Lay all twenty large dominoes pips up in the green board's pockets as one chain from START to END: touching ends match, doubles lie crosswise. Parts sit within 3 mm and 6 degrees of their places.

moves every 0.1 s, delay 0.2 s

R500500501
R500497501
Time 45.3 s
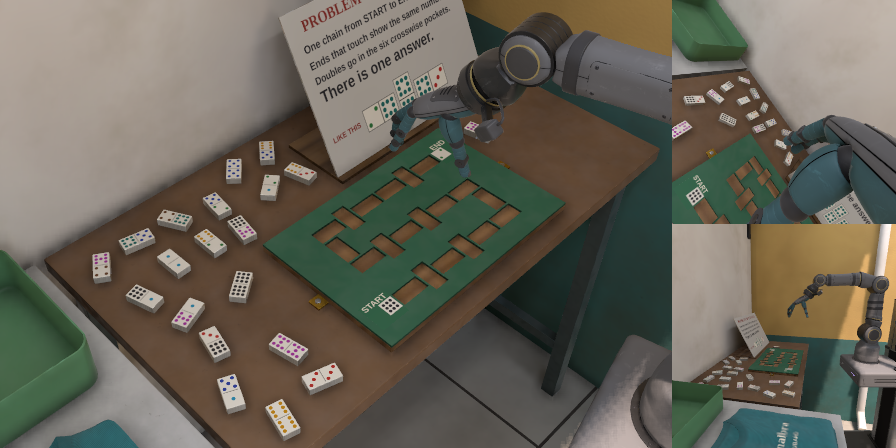C545 R535673449500600500417500556081t513490603i518589604m503590605e621630391

R500491501e500491500
R500481501e500482500
R500473501e500475500
R500470501e500474500
R500471501e500474500
R500473501e500474500
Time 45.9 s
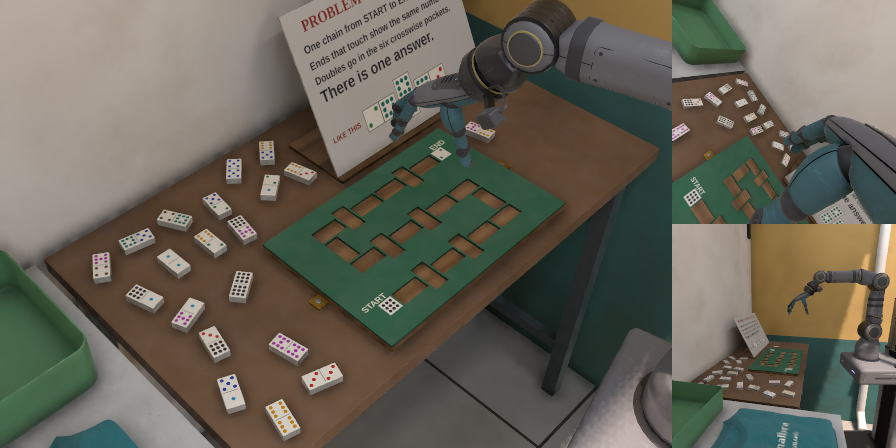C545 R535666449500600500417500556081t513490603i518589604m503590605e621623391

R500477501e500474500
R499485501e500479500
hold
hold
hold
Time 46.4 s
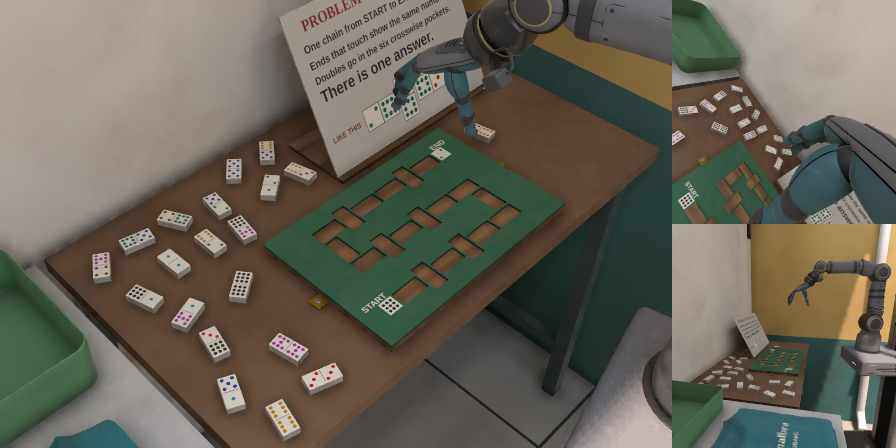C545 R535656449500600500417500556081t513490603i518589604m503590605e621613391

hold
hold
B501500500
B507501497
R500500501 B519504492
B532506486
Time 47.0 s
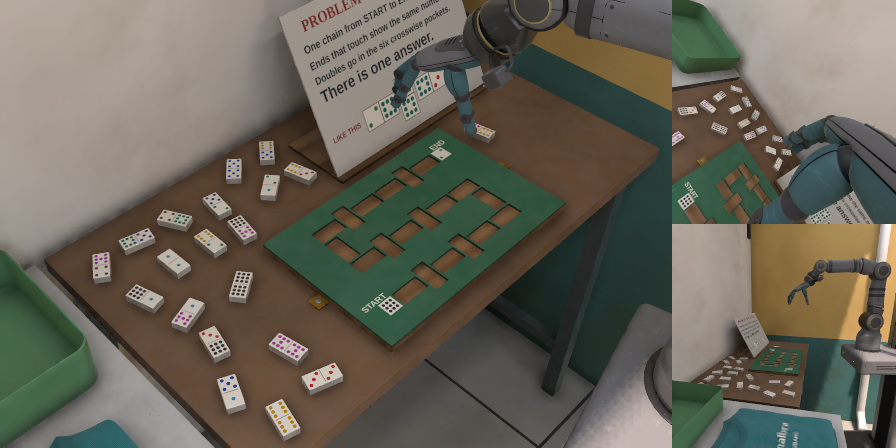C545 R534656450500600500417500556081t513490603i518589604m503590605e620613391

B544508480
B553510476
B560511473
B565512471
B567512470
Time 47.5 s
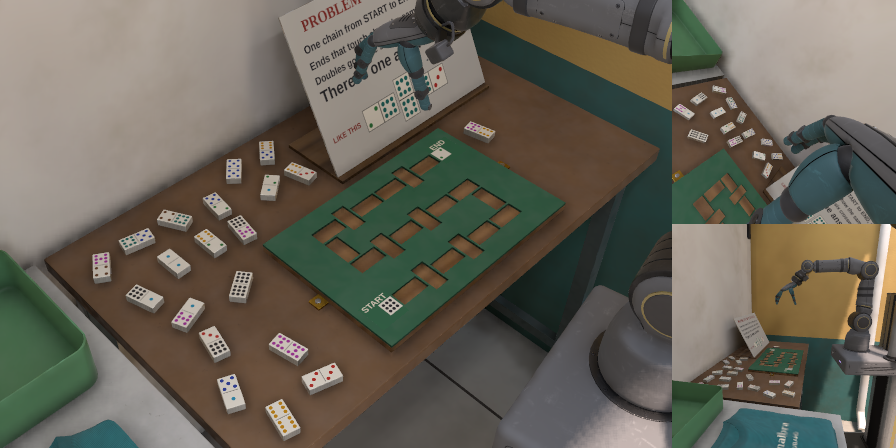C545 R518656466500600500421500562081t513490603i518589604m503590605e599613401

B566511471
B562510473
B555510475
B546509479
B534507484
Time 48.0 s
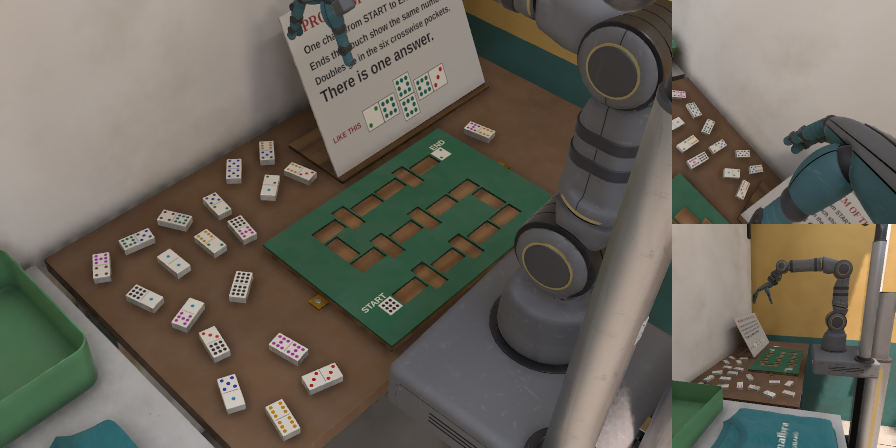C545 R497656491500600500428500569081t513490603i518589604m503590605e572613418

B522504490
hold
hold
hold
hold
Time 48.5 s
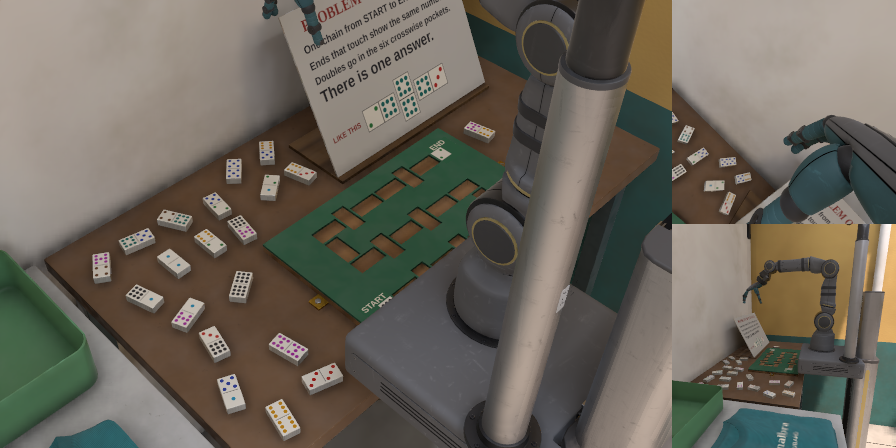C545 R491656499500600500430500571081t513490603i518589604m503590605e564613424

hold
R496507497500499500500t500503501i500497501m500497500
R493515492500498500500t500509501i500491501m500491500
R487527485500497500500t500512501i500489501m500488500
R482536480500496500500t500512500i500488500m500488500
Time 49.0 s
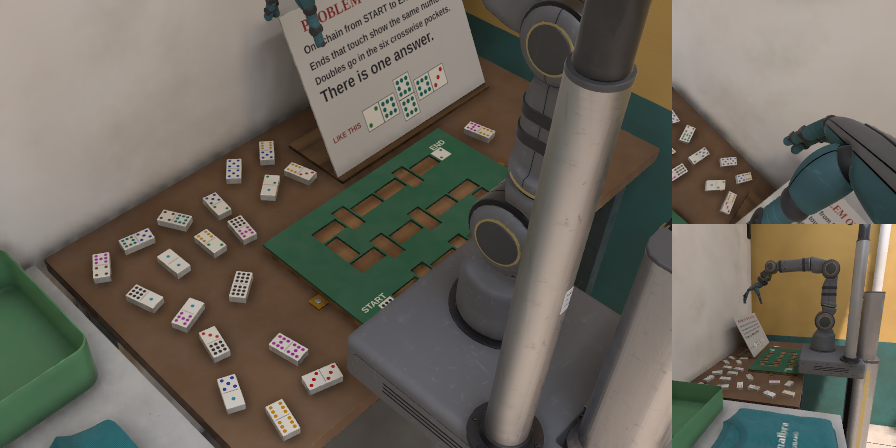C545 R490658498500600500429500571080t513493604i518585605m503586605e564613424

R477546475500494500500t500511500i500490500m500488500
R474552471500493500500t500501500i500499500m500499500
R472556469500493500500t500509500i500495500m500496500
R472557468500493500500t500504500m500496500
R472557468500493500500i500496500
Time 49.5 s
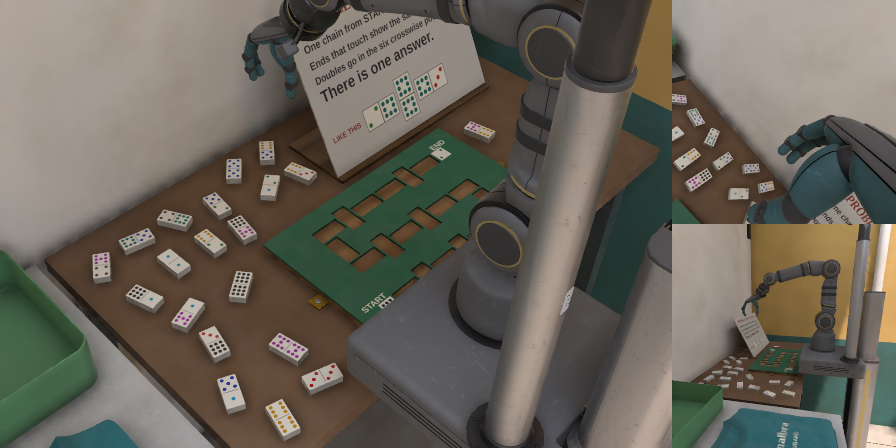C545 R480678486500600500424500565056t513505605i518574606m503574605e562613424

R472557467499493500500t500501500m500499500
R472557467499493501500t500509499i500494499m500497499
R472557468500493501500t500502500i500498500m500499500
R472557468500493501500t500499500i500500499
R472555468500493500500i500502500
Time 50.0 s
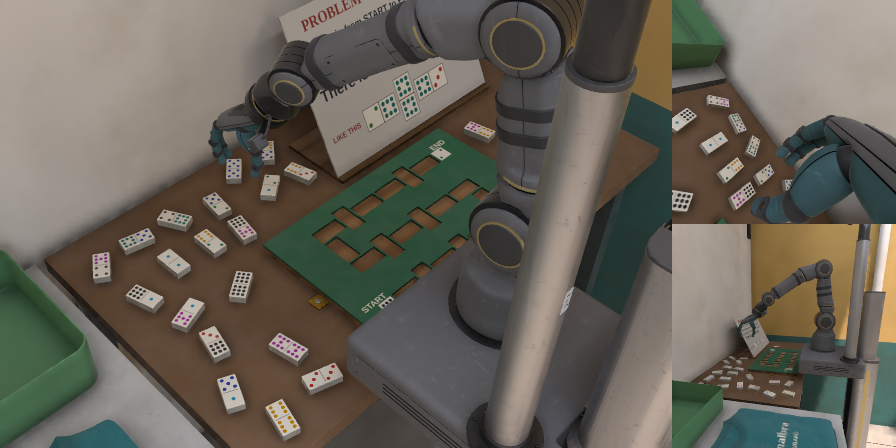C545 R468703472500600500417500556041t513514604i518566605m504568605e551614431

R475549472499494500500
R480541477499495500500
R484535481500496501500
R483534481500496501500
R480535478501495501500
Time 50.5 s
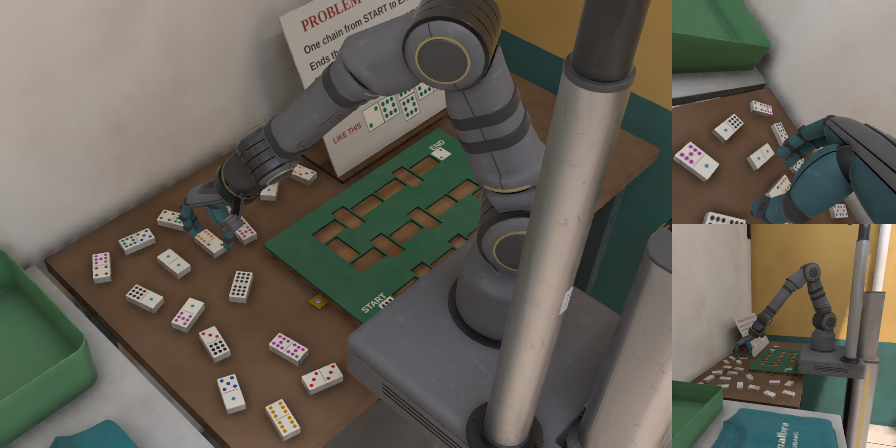C545 R458725460501600499413501549046t513510605i518568605m504569605e531620429

R478534479501495501500
R482529482501496501500
R487521487501497501500
R492516491
R496512495500499500500
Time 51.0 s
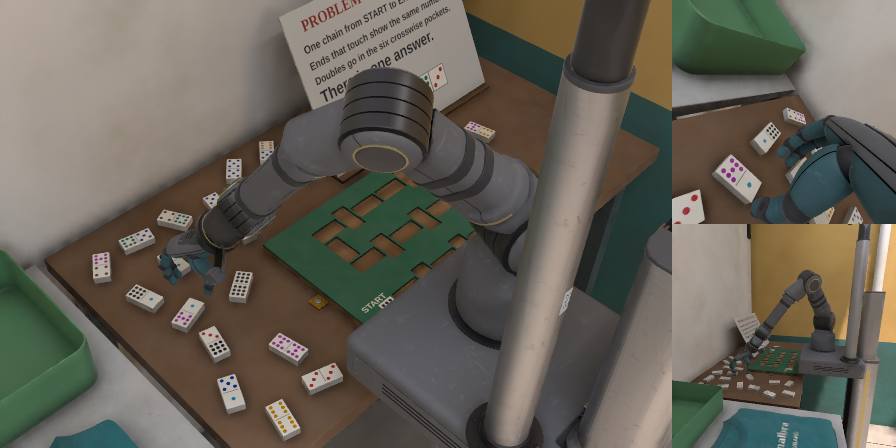C545 R450739451500600500410500543046t513510605i518568605m504569605e516633411

R498507498
hold
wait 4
R501500502
hold
hold
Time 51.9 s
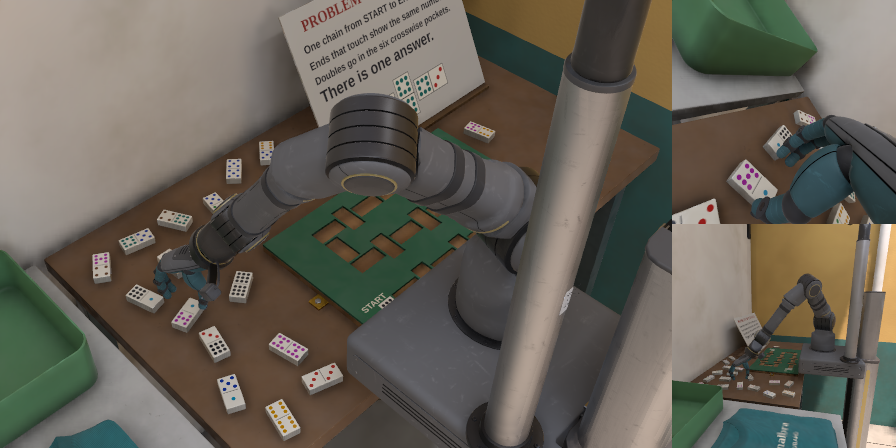C545 R449742450500600500409500542046t513510605i518568605m504569605e514636409

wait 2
R500501501
R500504501500499500500
R500506501
R500507501
R500506501
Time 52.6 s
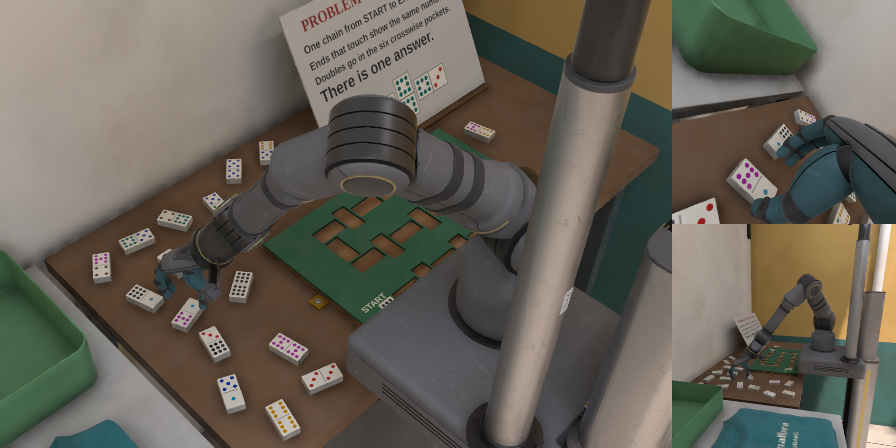C545 R449743450500600500409500542046t513510605i518568605m504569605e513637409

R500506501
R500506501
R500507501
R501507501
R501507501
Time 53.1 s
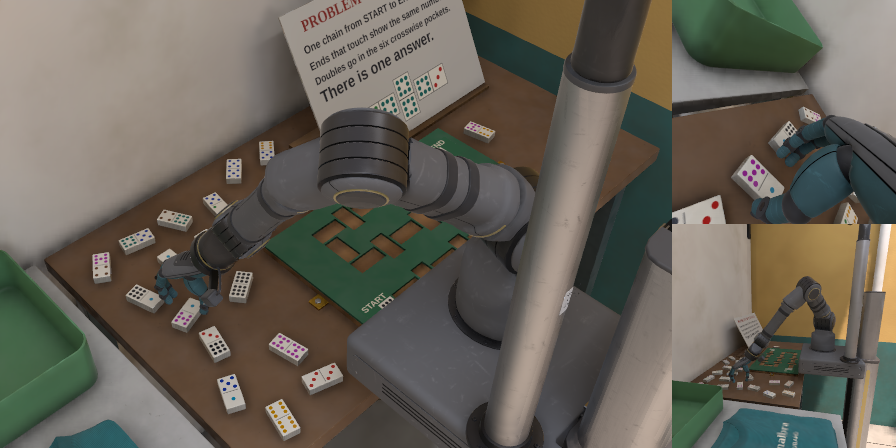C545 R449746450500600500409500542046t513510605i518568605m504569605e511640407

R501506500
R500507500
R501507501
R500507501
R501506501
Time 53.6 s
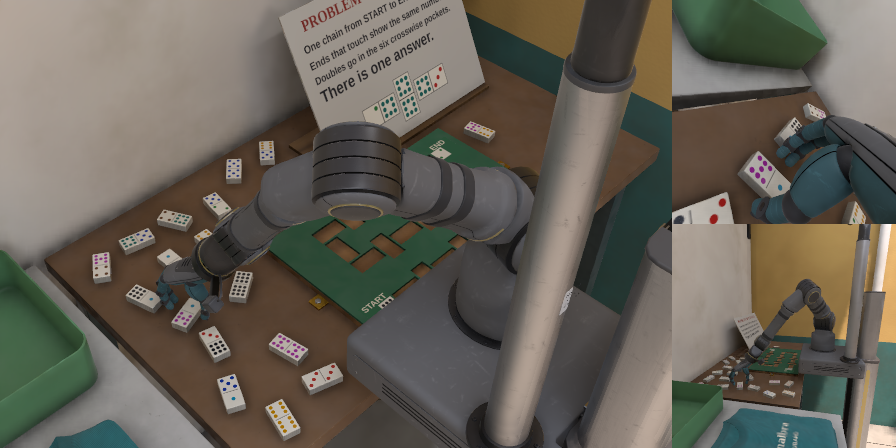C545 R449749450500600500409500541046t513510605i518568605m504569605e510643406

R500506501
R500506501
R500507501
R501507501
R501499501
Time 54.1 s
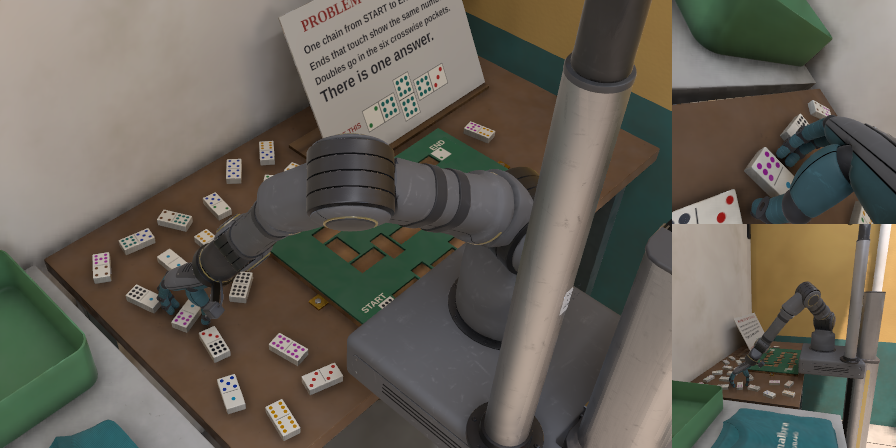C545 R449752450500600500409500542046t513510605i518568605m504569605e508645405

hold
hold
hold
hold
hold
R500499501t500504500i500497500m500497500
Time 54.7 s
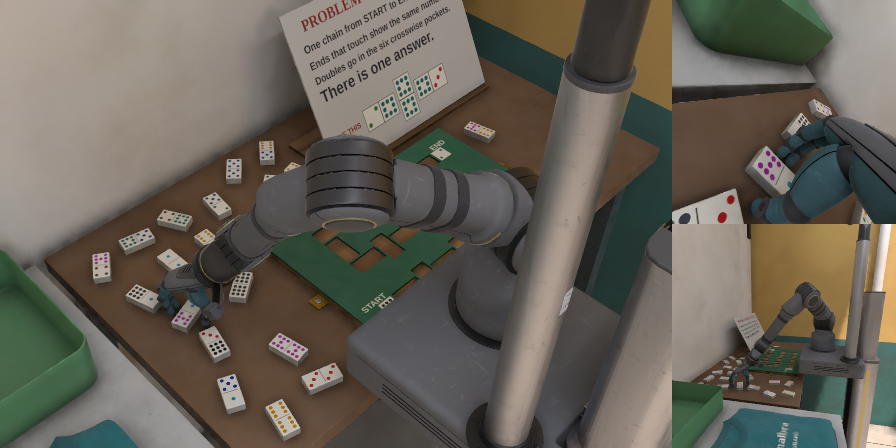C545 R449752450500600500409500542046t513510605i518568605m504569605e508645405

R500498501t500509500i500491500m500491500
Rt500512500i500488500m500488500
R500498501t500501500i500499500m500499500
Rt501507498i500496499m500498499
Rt500503500i500496500m500496500
Ri500496500m500495500
Rt500497500i500502500m500496500
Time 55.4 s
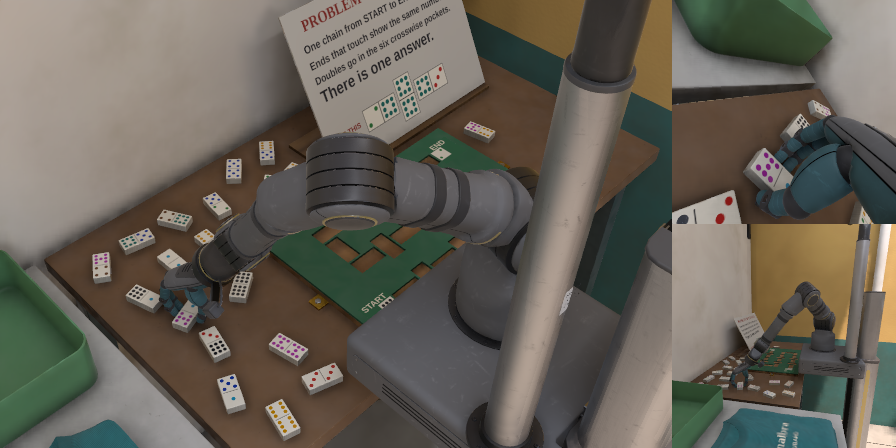C545 R449752450500600500409500542028t513520604i518560605m504561605e509645406

Rt500505499i500498499m500500499
Rt501512497i500494499m500498499
R501499501t501518495i500489497m500497498
R501497501
R500492501i499489497m500494498
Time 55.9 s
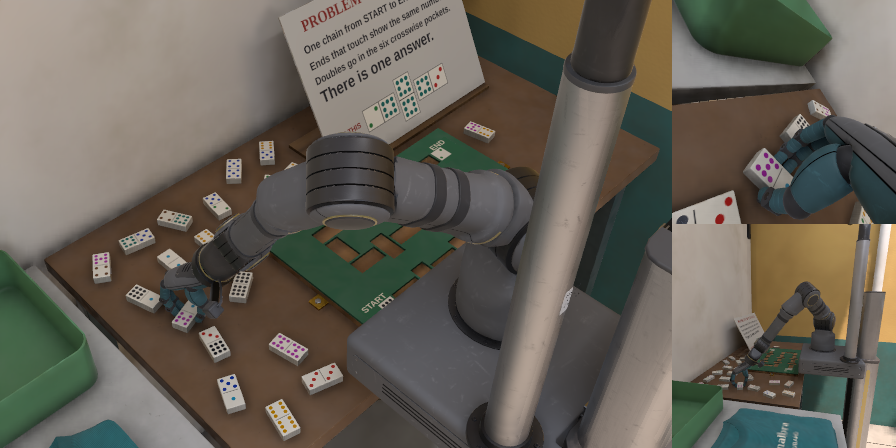C545 R448752450500600500409500542023t513522604i518557605m504558605e509645406

R501486502t502515496
R506479506500501500500
R515475512500502500500
R525473521500504500500
R534475529499505500500e519476511
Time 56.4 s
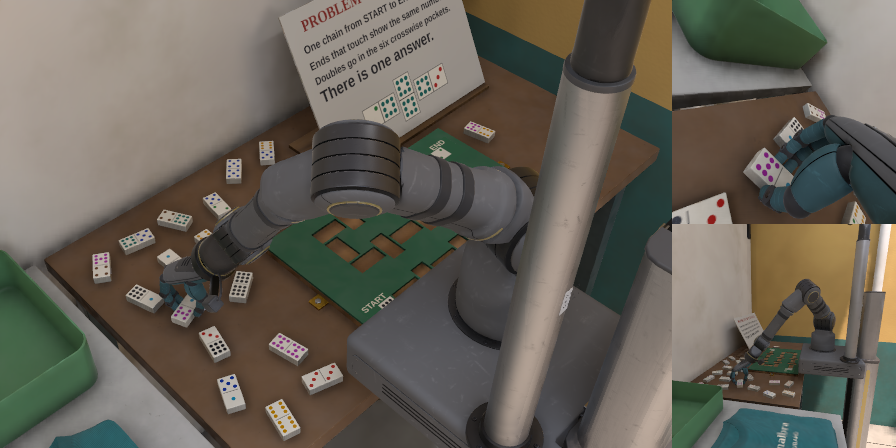C545 R450746451500600500409500542022t513522604i517557605m503557605e512639408

R543483537499507500500e514483510
R549492541500508500500
R553498544500508500500
R554500545500508500500
R554500546500508500500e496499519
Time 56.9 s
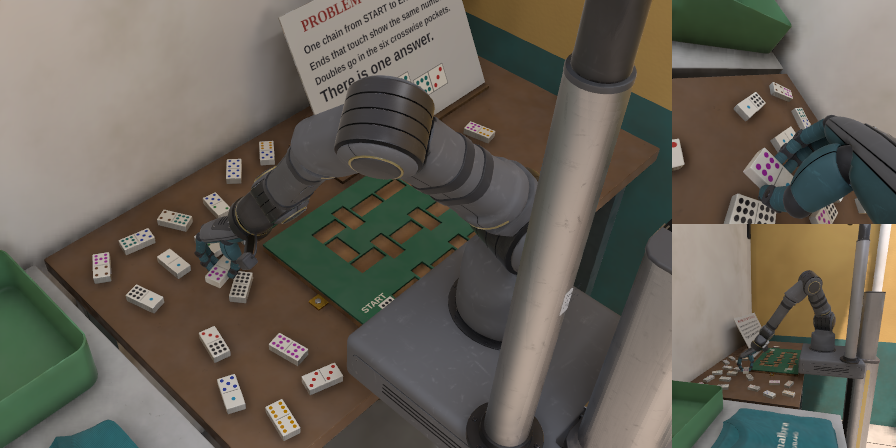C545 R466739465500600500413500550022t513522604i517557605m503557605e517631413

R554500545500508499500e494501521
R554500545500508499500e493503524
R553500545500509499500e493504528
R553500545500509500500e493507532
R553500544500508500500e493508535
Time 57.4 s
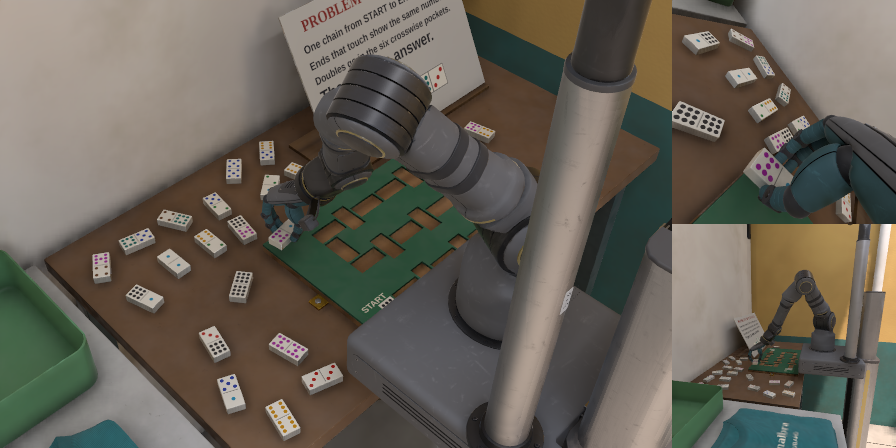C545 R490739485500600500420500560022t513522604i517557605m503557605e515632423

R550500541500507500500e495509536
R546500538500507499500e497510535
R537503531500506499500e497511530
R530506525500505499500e496513526
R520510517500503500500
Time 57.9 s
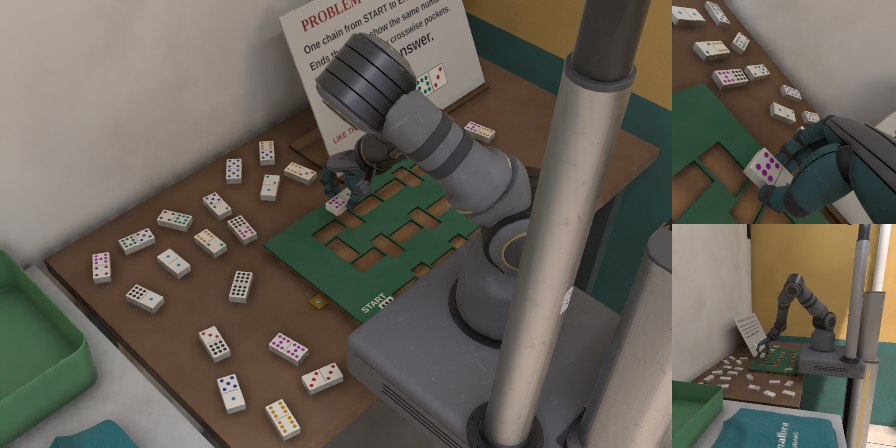C545 R511739503500600500428500569022t513522604i517557605m503557605e513636438

R512513511501502500500
R506515505t500516495m500495499
R502514502
R501509501
hold
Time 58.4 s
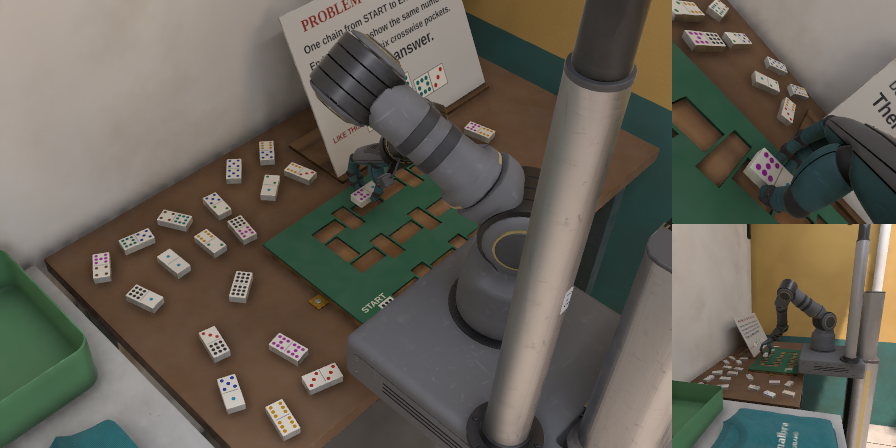C545 R519744509500600500431500572022t513523604i517557605m503557605e510642445

hold
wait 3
R499500500
hold
hold
hold
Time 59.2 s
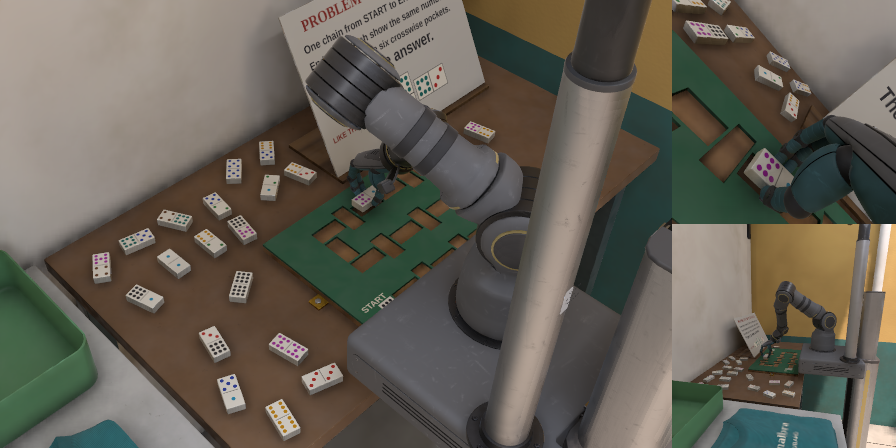C545 R519746509500600501431500572022t512523604i517557605m503558605e510643446

hold
R500501500499501500500
R500503500t502516495
R500505500500502500500
R501506500500501500500
R501505500
hold
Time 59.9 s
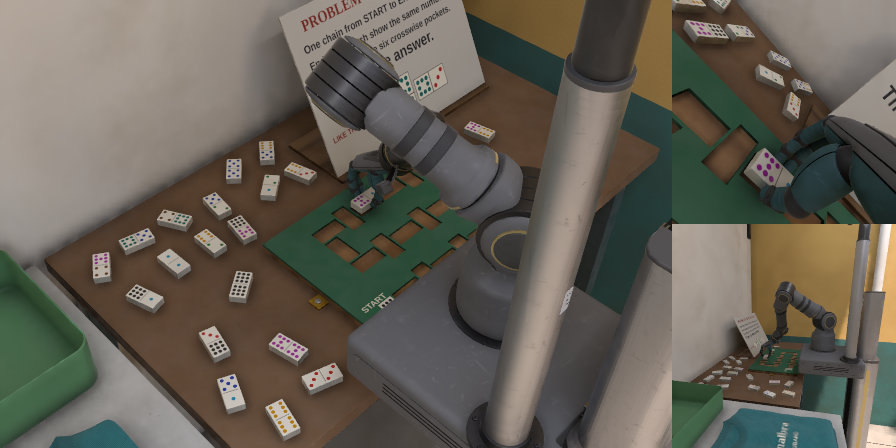C545 R518747508500600500432500573022t512523604i517557605m503558605e509644446

R500501501
hold
hold
R500500500t501509498i500493499m500497499
R500500500500499500500t500502500i500499500m500499500
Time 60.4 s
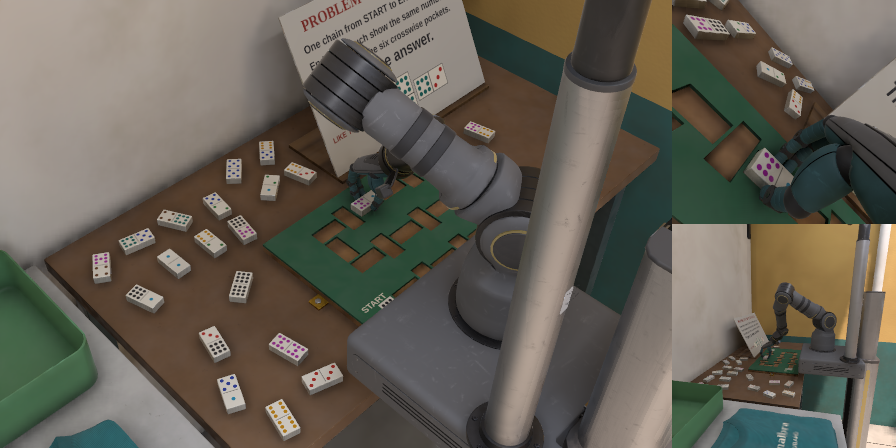C545 R518748509500600500432500573022t512523604i517557605m503558605e509644446

R500499500t500499500i500501500m500501500
Rt500499500i500502500m500502500
R500498500t500498500i500502500m500503500
R500497500t500498500i500502500m500503500
R500492501t500492500i500507500m500507500
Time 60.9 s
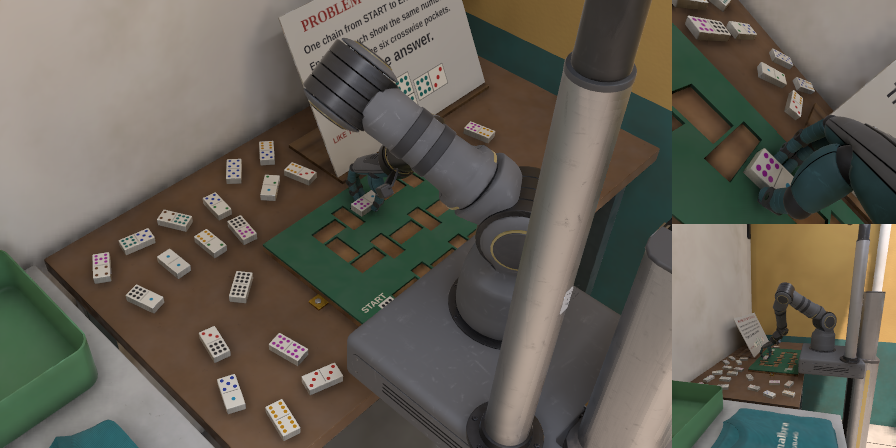C545 R518748508500600500431500572027t512521604i517559605m503560605e509644446

R499487501500499500500t500491500i500508500m500508500e504491494
R493480504500496500500t500492500e506487491
R483477506500491500500e507487491
R469481511500485500500i500502500e504493496
R457488515500480500500t501499500e499503504
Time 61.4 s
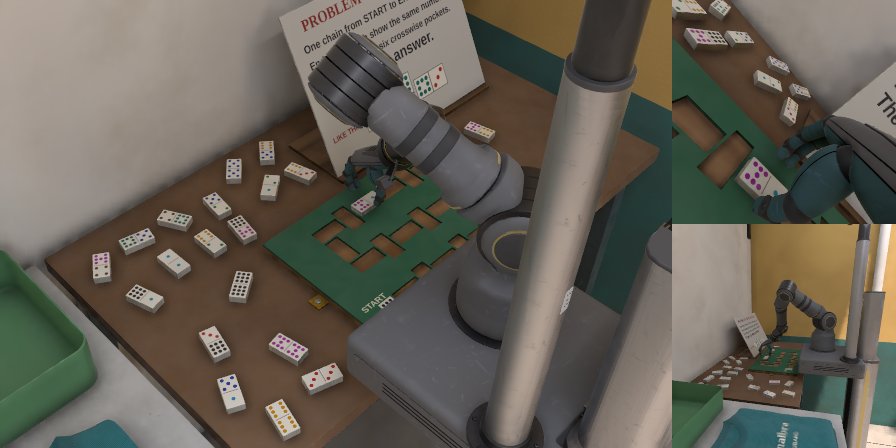C545 R516741509500600500428500569044t512511604i517567605m503569605e511640444

R445495519500474500500e494513511
R438499522500471501500e492521517
R437502521500470501500e491526520
R442504519500472501500
R452509516500477501500
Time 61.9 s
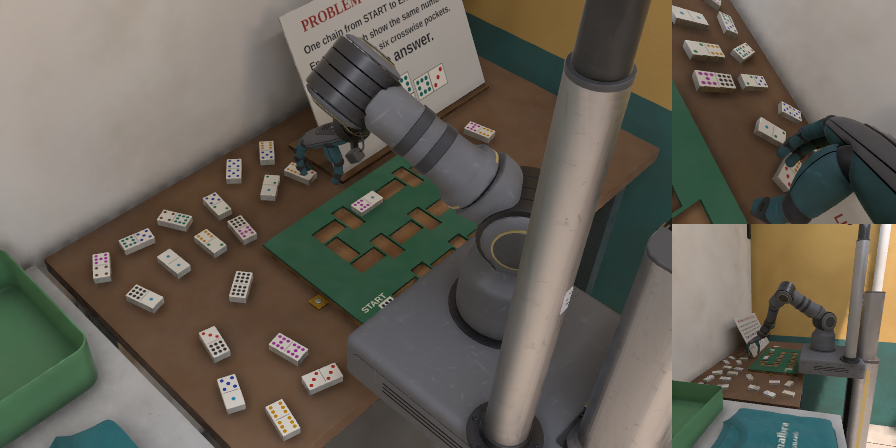C545 R493739517500600500407500538046t513511604i517569605m503569605e509645448

R462515513500482501500
R474517509500488501500
R483516506500492501500
R492510503
hold
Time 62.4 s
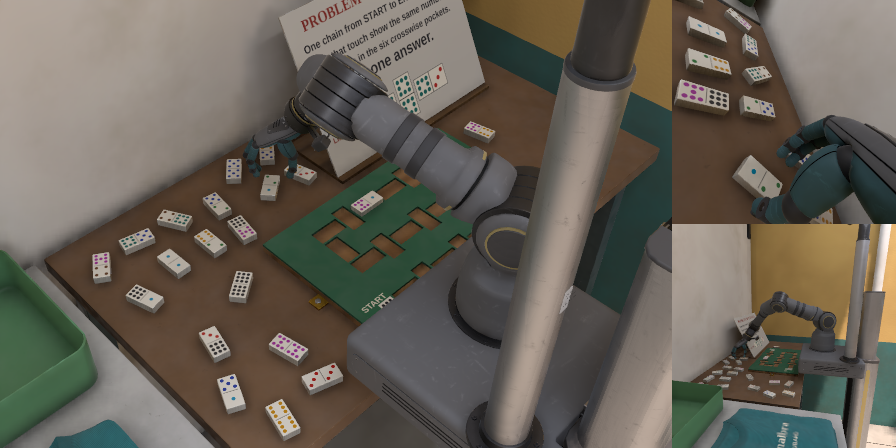C545 R477744522500600500401500512046t513511604i517569605m503569605e507656456

R500501500
hold
hold
R500508501t500503500i500497500m501497500
R500515501500499500500t500509500i500492500m501491500
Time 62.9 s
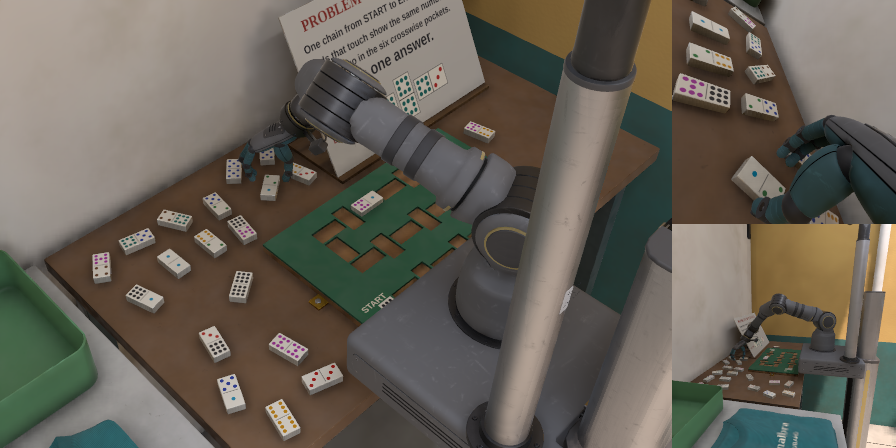C545 R476746522500600500401500511046t513511604i517569605m503569605e507657457

R501517501t500512500i500488500m500488500
R501513501t500502500i500496500m500497500
Rt500505499i500497499m500499499
R500503500t499500500i500498500m500497500
Rt500503500i500496500m500495500
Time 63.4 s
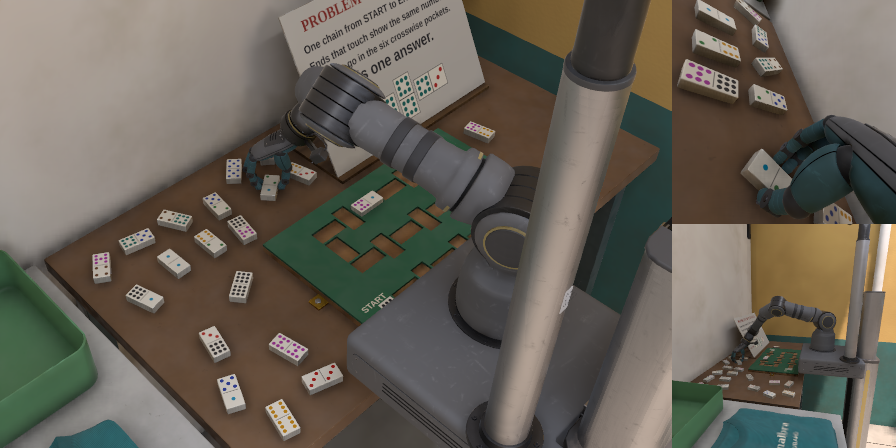C545 R476751523500600500400500510029t513518604i517560605m503561605e507661459

Rt500502500
Rt501500500i500499500m500499500
Rt501507499i500496499m500498499
R501498500t501514497i500492498m500496498
R501497500t501518495i500490497m500495498
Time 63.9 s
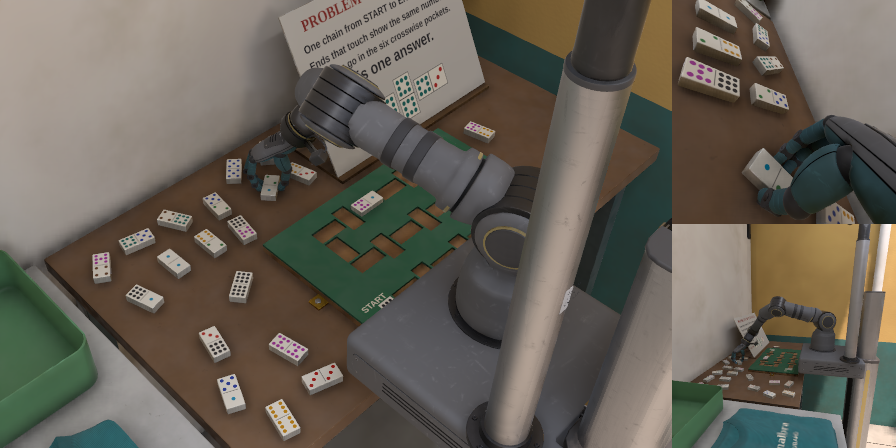C545 R476752523500600500401500510025t513520604i517557605m503557605e507661459

R500492500t501516495m500495498
R501487500t501517495i500489497m500493498
R503479497500495500500
R507475493500489500500i499489497
R512473488500481500500e503488497
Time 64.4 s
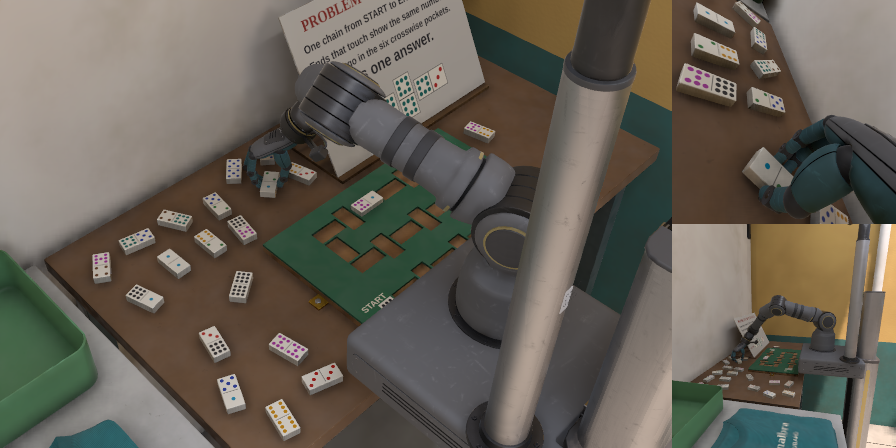C545 R476748522500600500400500509022t513522604i518556605m503557605e507658458

R516475484500474500500
R520483478500466500500
R523491475500461500500
R525498473499459500500
R526499473499458499500
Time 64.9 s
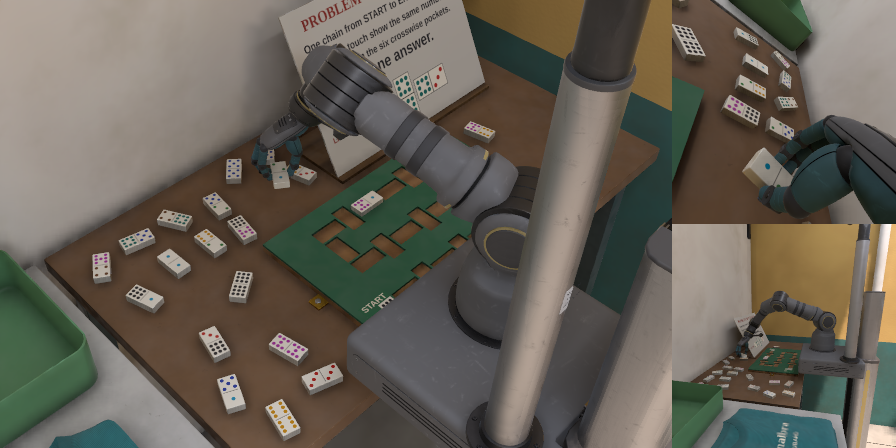C545 R483739515500600501405500469022t513522604i517556605m503556605e509654457

R526500472499457499500
R526500472499457499500
R526500472499457500500
R526500473499457500500
R526500473500457500500e492500486
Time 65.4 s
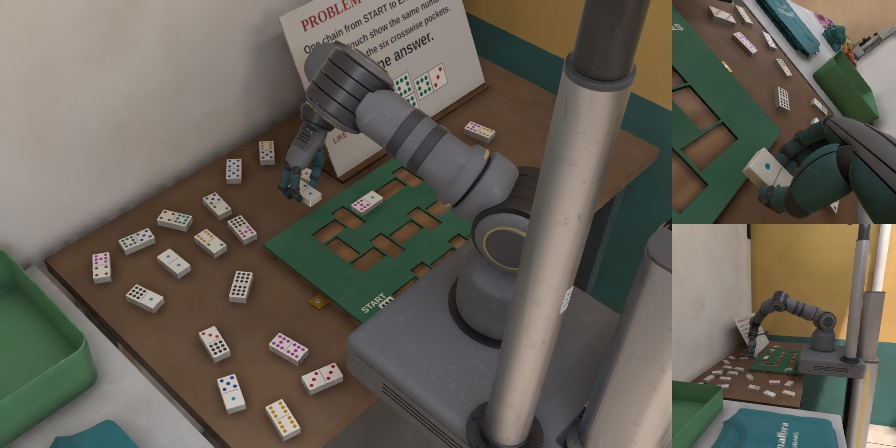C545 R494739502500600500442500418022t513522604i517556605m503556605e509654457

R525500472500457499500e490499481
R525500472500458499500e490497477
R525500472499458499500
R526500473499457499500
R525500473500457499500
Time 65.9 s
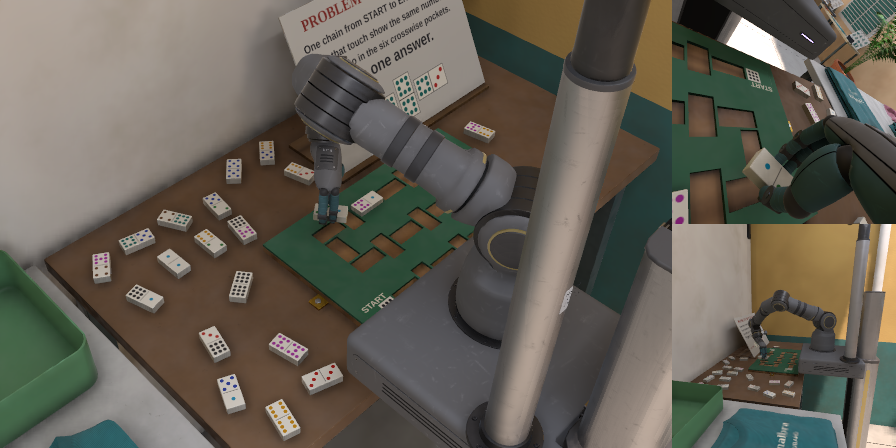C545 R505739490499600501502501400022t513522604i517556605m503556605e506652449

R524500474500460500500
R522500476500464500500
R518503481499470499500t500516495
R514506485500476499500
R510510490500483499500
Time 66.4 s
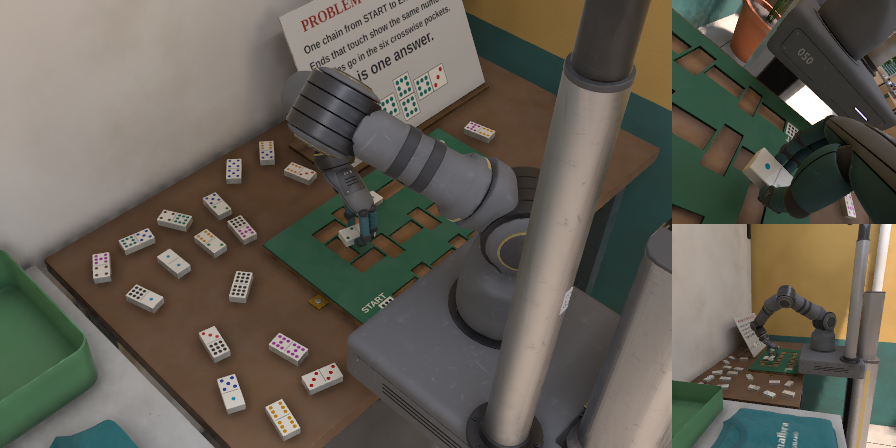C545 R515739479499600500557501418022t513522604i517556605m503556605e505647436

R506513494500489500500
R503514497
R502514499
R501509500
hold
